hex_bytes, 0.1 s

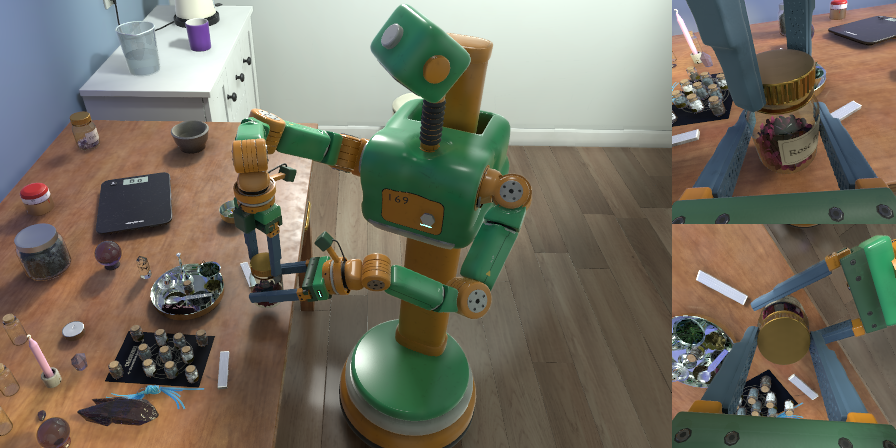R -137 695 753, 1 100 0, 73 -1 -68, 51. L -149 755 753, -95 27 15, 16 1 99, 60. Camera 812, 0 63 78, 100 1 0

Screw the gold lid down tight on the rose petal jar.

8018058027FE7FEA7B7A6800800800800800800600
